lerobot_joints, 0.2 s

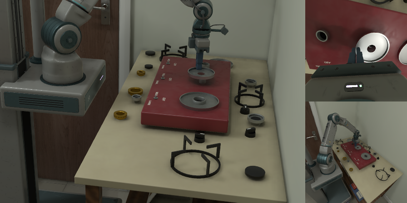R joints -44 37 -31 101 24 49 -13, 543 185 928, 0 0 -100, 24 -97 0, 3. Torso joints 521. Base. Camera 597 -1652 1627, -11 90 -42, 99 14 3
{"j1.pos": -44.0, "j2.pos": 37.2, "j3.pos": -31.4, "j4.pos": 100.9, "j5.pos": 24.4, "j6.pos": 48.8, "j7.pos": -12.7, "grip.pos": 3, "t1.pos": 521.4, "forward.pos": 0.0, "left.pos": 0.0, "turn_left.pos": 0.0}

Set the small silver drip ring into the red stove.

{"j1.pos": -42.7, "j2.pos": 38.7, "j3.pos": -30.6, "j4.pos": 100.3, "j5.pos": 25.0, "j6.pos": 47.8, "j7.pos": -13.5, "grip.pos": 0, "t1.pos": 521.4, "forward.pos": 0.1, "left.pos": 0.0, "turn_left.pos": 0.0}
